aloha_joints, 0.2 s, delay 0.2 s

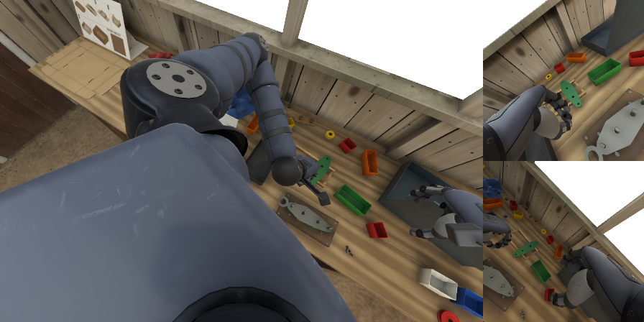R joints 49 39 -48 130 52 -88 31, 440 -81 1183, -1 0 -100, 77 63 0, 60, tips 15 9 124, 24 84 125, 6 85 126, -10 40 65, -22 38 59. L joints 64 41 -117 133 8 -87 126, 357 120 990, 3 -14 -99, -97 -24 0, 12, tips 15 -33 124, 24 -60 125, 6 -59 125, -10 -42 56, -22 -42 51. Torso joints 900. Base. Head 62 66. Camera 78 53 1588, 19 36 -91, 88 -47 0
[1.120, 0.712, -2.046, 2.315, 0.144, -1.526, 2.196, 0.12, 0.015, -0.033, 0.124, 0.024, -0.060, 0.125, 0.006, -0.059, 0.125, -0.010, -0.042, 0.056, -0.022, -0.042, 0.051, 0.854, 0.673, -0.842, 2.267, 0.905, -1.529, 0.540, 0.63, 0.015, 0.009, 0.124, 0.024, 0.084, 0.125, 0.006, 0.085, 0.126, -0.010, 0.040, 0.065, -0.022, 0.038, 0.059, 0.900, 0.000, 0.000, 0.000, 1.082, 1.152]

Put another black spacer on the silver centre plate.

[1.115, 0.401, -1.917, 2.206, 0.307, -1.676, 2.175, 0.00, 0.016, -0.045, 0.120, 0.023, -0.054, 0.123, 0.006, -0.053, 0.122, -0.011, -0.042, 0.056, -0.021, -0.041, 0.052, 0.855, 0.673, -0.840, 2.268, 0.907, -1.529, 0.540, 0.63, 0.015, 0.009, 0.124, 0.024, 0.084, 0.125, 0.006, 0.085, 0.126, -0.010, 0.040, 0.065, -0.021, 0.038, 0.059, 0.899, 0.000, 0.000, 0.000, 1.082, 1.152]
